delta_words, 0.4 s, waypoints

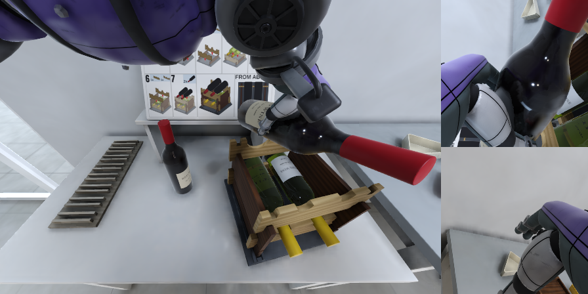R 441 117 215, 22 92 32, 52 -39 76, 96, tips 15 -12 123, 21 106 124, 4 106 125, -13 107 122. L 118 163 244, -9 93 36, -92 7 -39, 70, tips 18 -5 125, 20 -93 128, 4 -87 126, -13 -88 122. Base. Head 0 43. Camera 512, 0 68 73, 100 0 0

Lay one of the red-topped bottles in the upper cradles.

R near 1 tipaway 0 L right 83 down 29 away 20 tipaway 14 cw 8 tipleft 8 close 15t499459492i500511501m500511498r500501500 B500500500
